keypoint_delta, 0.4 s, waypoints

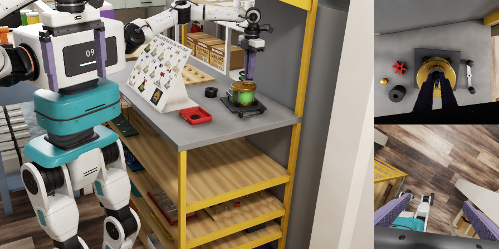R -263 337 976, 0 100 0, -67 0 -75, 128. L 275 585 1763, 0 100 0, 46 0 -89, 15. Base. Camera 727, 0 43 91, 100 -1 0

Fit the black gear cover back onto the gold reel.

R500500500 L500500500508500485492500515 B500500500
